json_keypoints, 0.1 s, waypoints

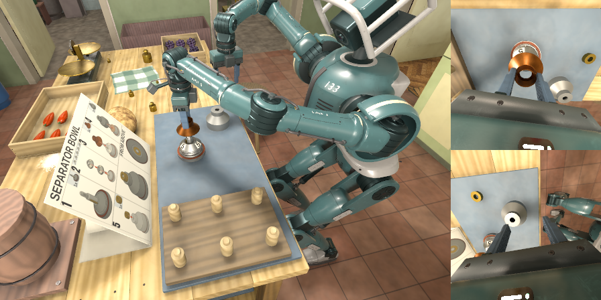R 400 -201 188, 1 0 -100, -97 -25 -1, 68. L 557 -12 160, 0 2 -100, -11 -99 -2, 40. Base. Camera 486 682 676, -6 -72 -69, -99 11 -3
{"right": {"points": [399.0, -201.5, 308.3, 442.3, -190.5, 188.6, 357.4, -211.9, 187.9]}, "left": {"points": [557.1, -14.3, 280.0, 553.7, -42.0, 159.5, 560.0, 17.4, 160.5]}, "base": [0.0, 0.0, 0.000]}

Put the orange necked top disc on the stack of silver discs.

{"right": {"points": [399.1, -201.5, 308.9, 442.1, -190.2, 189.2, 357.5, -212.8, 188.6]}, "left": {"points": [556.9, -13.2, 269.0, 553.7, -39.0, 148.6, 559.6, 16.5, 149.5]}, "base": [0.3, 0.4, -0.001]}
